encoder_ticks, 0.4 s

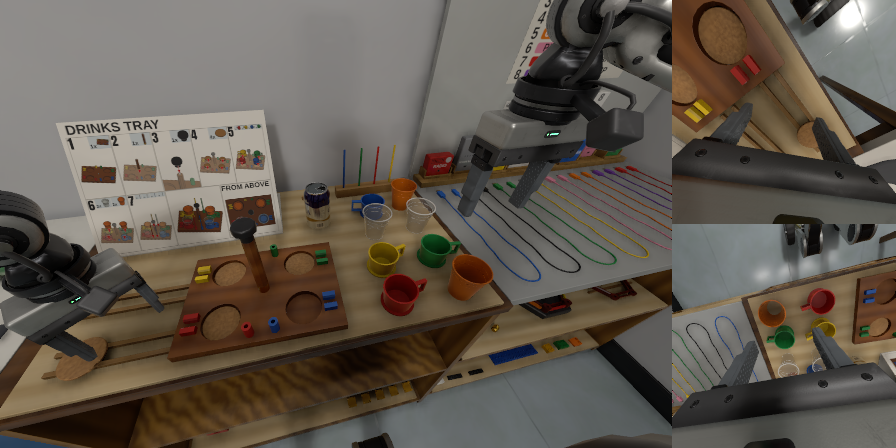R joints 105 71 -79 119 -73 109 -129, 345 -300 242, 0 0 -100, 0 100 0, 76. L joints 111 65 -121 122 -89 75 -86, 366 266 78, 0 -1 -100, -63 77 -1, 84. Torso joints 344. Base. Head -13 41. Camera 122 -19 445, 73 -16 -66, -22 -98 0
3242,2857,1146,3401,1215,3291,580,76,3310,2782,673,3434,1041,2899,1069,84,344,0,0,2048,1904,2518

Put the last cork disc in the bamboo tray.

3270,2858,1116,3399,1220,3285,576,76,3336,2931,658,3389,1025,2946,771,84,343,0,0,2048,1904,2517
